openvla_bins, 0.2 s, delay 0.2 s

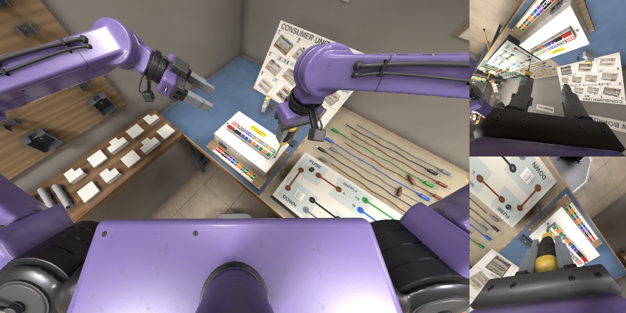R 153 -63 467, 0 44 90, -96 27 -13, 30. L -77 -168 445, 77 28 58, 0 -90 44, 56. Base. Head 0 64. Camera 617, 0 -44 -90

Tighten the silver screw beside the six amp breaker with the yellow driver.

128 128 128 128 88 47 0 128 128 128 128 128 128 153 128 128 128 128 128
